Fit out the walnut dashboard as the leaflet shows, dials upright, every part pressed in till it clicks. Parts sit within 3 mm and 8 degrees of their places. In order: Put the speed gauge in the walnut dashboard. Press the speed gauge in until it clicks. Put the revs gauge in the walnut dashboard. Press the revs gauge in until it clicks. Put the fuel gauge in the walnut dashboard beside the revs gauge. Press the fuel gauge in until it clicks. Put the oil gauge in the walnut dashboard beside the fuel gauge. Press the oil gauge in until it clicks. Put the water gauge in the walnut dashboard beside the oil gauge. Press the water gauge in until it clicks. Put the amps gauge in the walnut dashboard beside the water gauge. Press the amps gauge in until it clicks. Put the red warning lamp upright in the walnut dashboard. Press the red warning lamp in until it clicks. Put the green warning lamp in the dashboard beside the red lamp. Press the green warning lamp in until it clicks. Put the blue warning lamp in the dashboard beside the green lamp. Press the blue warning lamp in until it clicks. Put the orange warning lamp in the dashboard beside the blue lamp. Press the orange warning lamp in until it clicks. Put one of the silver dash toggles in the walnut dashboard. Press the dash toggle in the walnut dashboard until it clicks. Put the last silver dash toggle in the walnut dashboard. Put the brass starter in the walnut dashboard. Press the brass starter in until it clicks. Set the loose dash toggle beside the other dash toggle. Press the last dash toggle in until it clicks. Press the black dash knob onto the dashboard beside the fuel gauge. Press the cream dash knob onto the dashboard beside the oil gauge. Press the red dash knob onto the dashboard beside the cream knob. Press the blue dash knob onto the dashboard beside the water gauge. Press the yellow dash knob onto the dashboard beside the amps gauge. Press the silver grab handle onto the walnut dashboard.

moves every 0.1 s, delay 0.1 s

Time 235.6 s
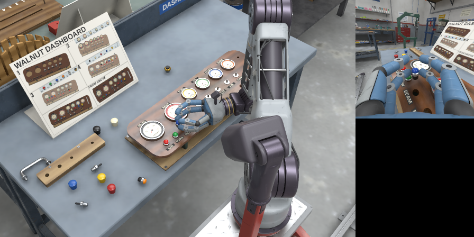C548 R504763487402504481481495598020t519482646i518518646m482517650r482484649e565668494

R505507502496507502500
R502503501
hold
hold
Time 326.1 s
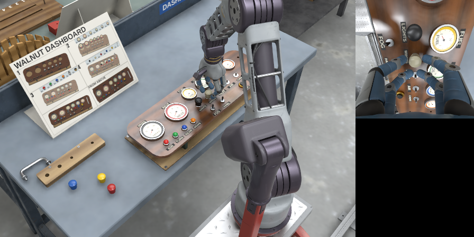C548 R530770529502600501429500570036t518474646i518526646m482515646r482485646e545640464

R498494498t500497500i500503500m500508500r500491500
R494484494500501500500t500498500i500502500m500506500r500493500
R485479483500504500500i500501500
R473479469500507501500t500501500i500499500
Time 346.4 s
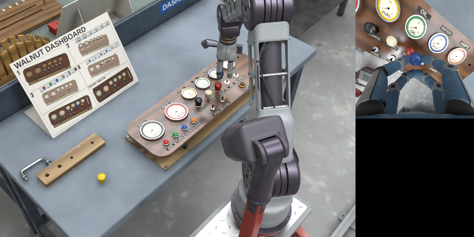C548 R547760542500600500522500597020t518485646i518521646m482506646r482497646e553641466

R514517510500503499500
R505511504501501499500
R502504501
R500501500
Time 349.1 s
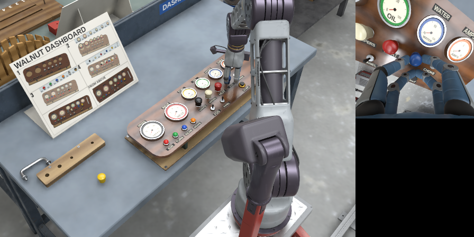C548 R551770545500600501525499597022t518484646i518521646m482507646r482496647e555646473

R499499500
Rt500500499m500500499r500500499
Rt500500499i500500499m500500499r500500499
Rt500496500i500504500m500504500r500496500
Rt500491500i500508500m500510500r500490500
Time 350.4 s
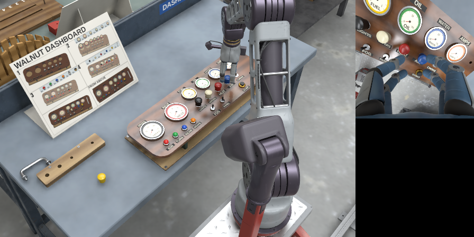C548 R543758538500600501518499598043t518473646i518532646m482526647r482474647e551638461

R454490462499488500500i500497500
R454495461499488500500i500497500
R454498460499487501500i500497500
R453500460499487501500i500497500
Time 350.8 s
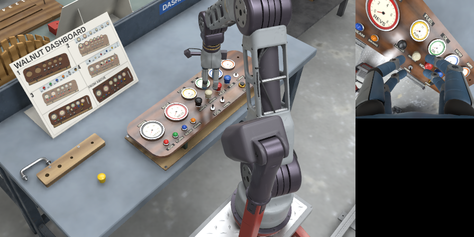C548 R523754521501600501499499600040t518473646i518529646m482527647r482474647e544633449

R453503460499487500500
R453505460500487500500
R453506461500487501500
R454507461499488501500
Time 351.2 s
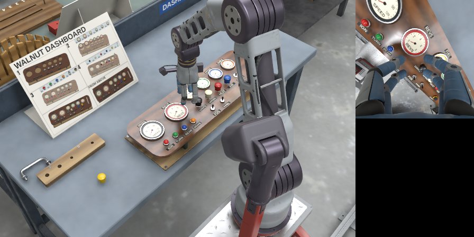C548 R502756503501600501479499598037t518473646i518526646m482527647r482474647e537631441

R454509461499488501500
R453510460499487501500
R453511461499487501500
R453512462500488501500
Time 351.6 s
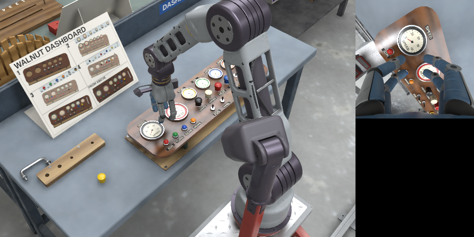C548 R481760486500600500461500592037t518473646i518526646m482527647r482474647e527632437

R453513461500488500500
R453514461499487500500
R454516462499487501500
R454518463499488501500
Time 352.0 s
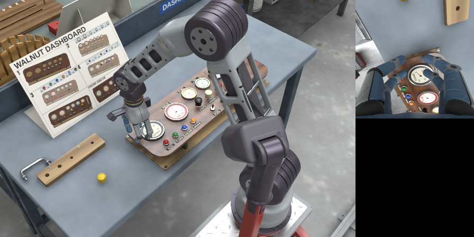C548 R461766469501600500444500583037t518473646i518526646m482527647r482474647e514636433

R456520463499489501500
R458523465500489501500
R467522473500491501500
R480519484499494500500
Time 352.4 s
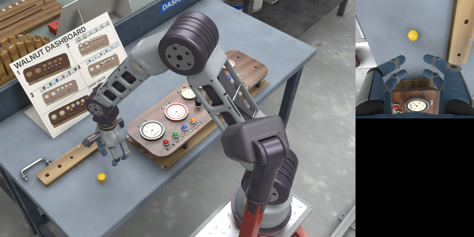C548 R442775454500600501431500572037t518473646i518526646m482527647r482474647e500644429

R491512492
R496506497
R499502499500500501500
hold
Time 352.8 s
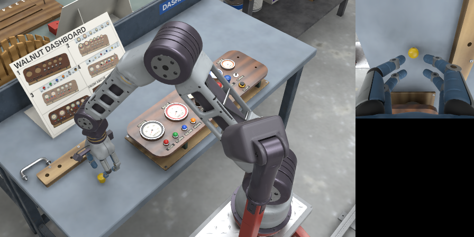C548 R438779450500600500428500570037t518473646i518526646m482527647r482474647e497646429

hold
hold
hold
R500508498t500501500i500499500m500498500r500502500
R499515497t500504500i500496500m500495500r500505500
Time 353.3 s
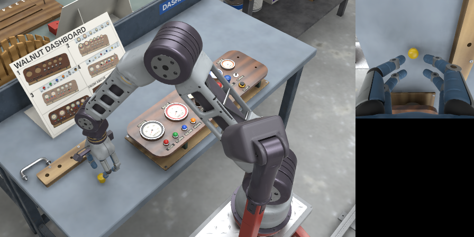C548 R438781450500600500428500570037t518473646i518526646m482526647r482474647e496647429

R499517497m500495500
R500513499t500504500i500496500m500495500r500505500
R500509500t500504500i500496500m500495500r500505500
R500504500t500504500i500496500m500495500r500505500
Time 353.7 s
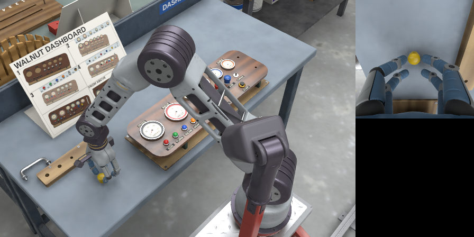C548 R438787449500600500428500570027t518479646i518522646m482520647r482480647e492650430

R500501500t500504500i500496500m500495500r500505500
R500501500t500499500i500501500m500495500r500505500
Rm500495500r500505500
R500501500m500495500r500505500
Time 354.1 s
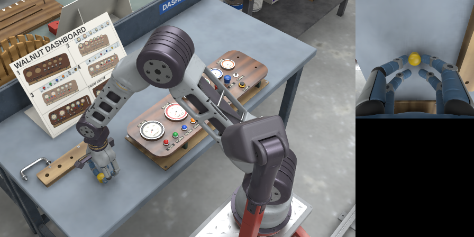C548 R438787449500600500428500570027t518479646i518521646m482515647r482486647e492650430

Rm500495500r500505500
Rm500495500r500505500
Rm500495500r500505500
Rm500494500r500505500
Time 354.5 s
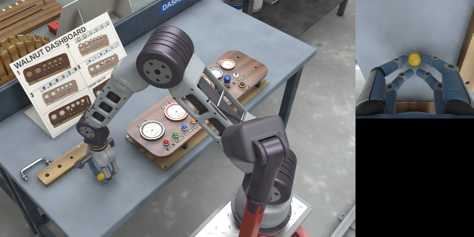C548 R438787449500600500428500570027t518479646i518521646m482509647r482491647e492650430

Rt500501500i500499500m500498499r500502499
Rt500511497i500484495m500486493r500514493
Rt500501500i500499500m500497499r500503499
Rt500502499i500496499m500495498r500505498
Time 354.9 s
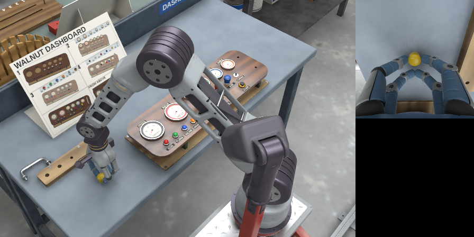C548 R438787449500600500428500570023t518481646i518519646m482506646r482494646e492650430

Rt500512496i500483494m500482491r500517492
Rt500521491i500470486m500470481r500529482
Rt500524489i500467483m500467478r500532478
Rt500524489i500467483m500467478r500533478
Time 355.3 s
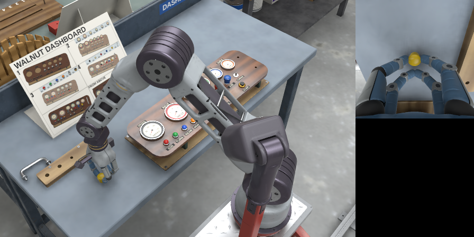C548 R438787449500600500428500570021t518482646i518518646m482505646r482495646e492650430

hold
hold
R502489502
R507476506500501500500
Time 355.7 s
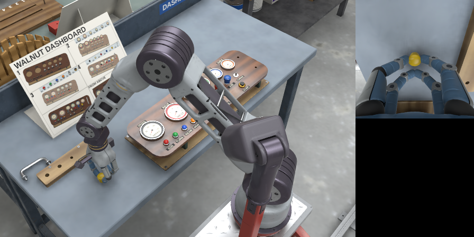C548 R438786450500600500428500570020t518482646i518518646m482504646r482495646e493649430

R518466516500504500500
R529464526500506500500
R538466533500508500500
R542471536500509499500
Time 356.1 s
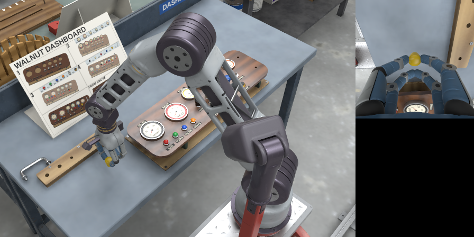C548 R450771460499600500434499575020t518482646i518518646m482504646r482495646e508639431

R544477539500509499500
R545480540500509499500
R546483540500510499500
R547485540501510499500
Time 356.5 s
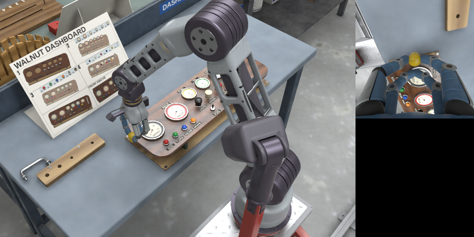C548 R470761477499600499446500584020t518482646i518518646m482504646r482495646e523633435

R547488541501509500500
R547489541500509500500
R547491542500510499500
R547492542501510499500
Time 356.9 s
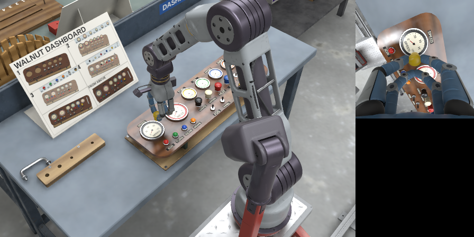C548 R490756495499600499459500591020t518482646i518518646m482504646r482495646e534631439

R547493542501510499500
R547494542500510499500
R547496542500510499500
R547497542501510499500
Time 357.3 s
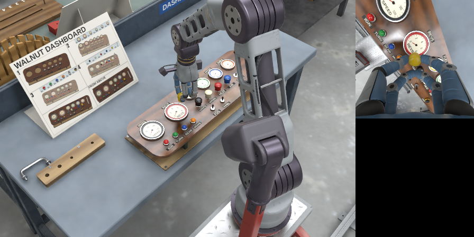C548 R511754513499600500473500596020t518482646i518518646m482504646r482495646e541632446

R547498542501510499500
R547500542500510499500
R547502542500510500500
R547504542501510500500
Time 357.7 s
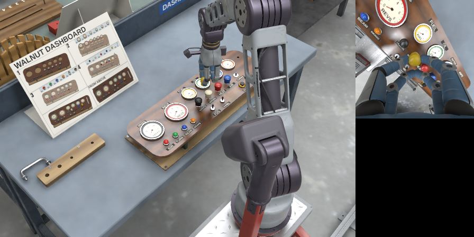C548 R532753531499600500488500599020t518482646i518518646m482504646r482495646e548636456

R547506541501510499500
R546509541500509499500
R543514539500509499500
R539519535501508500500
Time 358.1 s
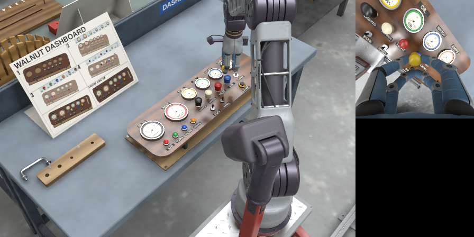C548 R552757548500600499502501600020t518482646i518518646m482504646r482495646e556644470

R526520524501506500500
R514519512
R505512505501501499500
hold
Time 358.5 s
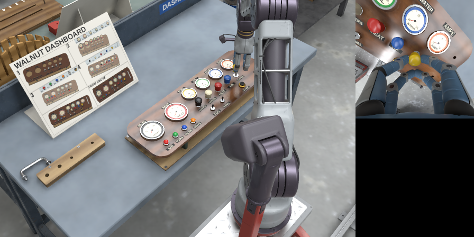C548 R560765555499600500508500600020t518482646i518518646m482504646r482495646e559650477

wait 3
R500500500
hold
hold
R501502501
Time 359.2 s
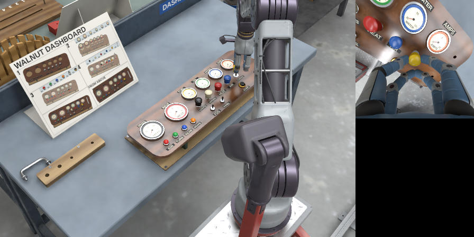C548 R560765555500600500508500600020t518482646i518518646m482504646r482495646e559649477

R501503501
R501504501
R500504501
R500504500
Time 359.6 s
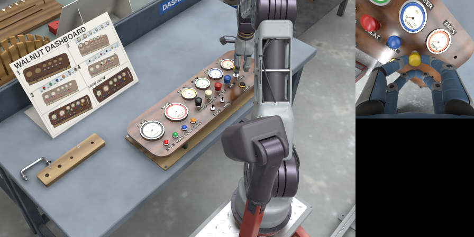C548 R561766556500600500508500600020t518482646i518518646m482504646r482495646e559650478

R500505500
R500506500
R500506500
R500506500
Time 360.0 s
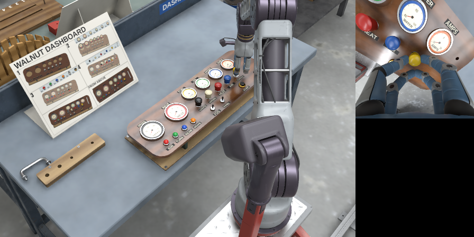C548 R561769556500600500508500600020t518482646i518518646m482504646r482495646e559651479

R500506500
R500506500
R500508500
R500509500
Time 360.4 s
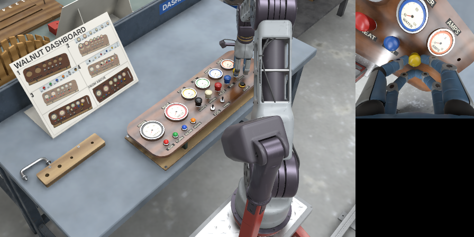C548 R560770556499600501508499600020t518482646i518518645m482504646r482495646e560652480

R500509500
R500509500
hold
hold
R500504500t500512496i500483494m500482491r500518491
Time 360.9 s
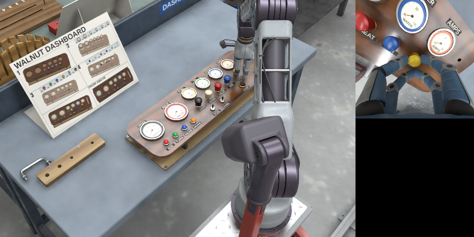C548 R561770556499600501508499600020t518482645i518518645m482504646r482495646e560652480

R500500500t500500501i500499500m500499500r500501500
R500500500t500499500i500500501m500501500r500499500
R500500500i500500499
Rt500500499i500500499m500500499r500500499
